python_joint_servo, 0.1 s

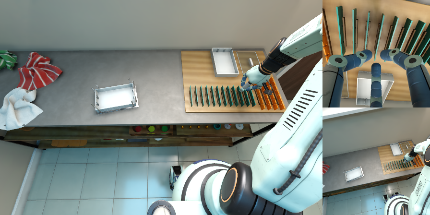R joints 28 34 107 11 33 -106, 437 -221 113, 6 3 -100, 36 93 5, 18, tips 0 -17 147, 14 8 147, -15 8 147. Torso joints 308. Base. Camera 31 209 739, 43 -1 -90, -1 -100 0
arm.servo_j([0.489, 0.588, 1.864, 0.190, 0.573, -1.842])
arm.gripper.move(0.018)
arm.move_thumb(0.000, -0.017, 0.147)
arm.move_index(0.014, 0.008, 0.147)
arm.move_middle(-0.015, 0.008, 0.147)
torso.move(0.308)
base.move(0.000, 0.000, 0.000)

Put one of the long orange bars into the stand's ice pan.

arm.servo_j([0.569, 0.651, 1.738, 0.160, 0.647, -1.978])
arm.move_index(0.015, 0.009, 0.147)
arm.move_middle(-0.015, 0.009, 0.147)
